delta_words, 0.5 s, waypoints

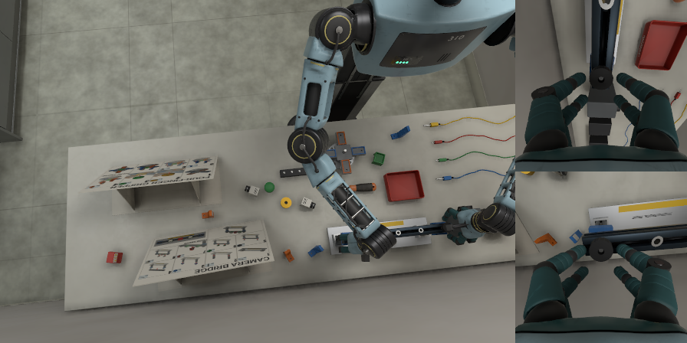R 313 1107 33, 0 100 0, 100 0 2, 40, tips 18 -28 131, 19 29 131, -19 27 131, -19 -28 131. L 640 1107 88, 0 100 0, -16 0 99, 41, tips 19 28 131, 19 -28 131, -19 -28 131, -19 28 131. Base. Camera 1315, 1 97 24, 100 -1 0

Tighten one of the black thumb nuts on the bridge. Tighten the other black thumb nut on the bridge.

R right 18 away 14 ccw 77 close 1t500500500i500500500m500500500r500501500 L left 16 away 16 ccw 75 close 1t500500501i500500500m500501500r500500500 B500501500
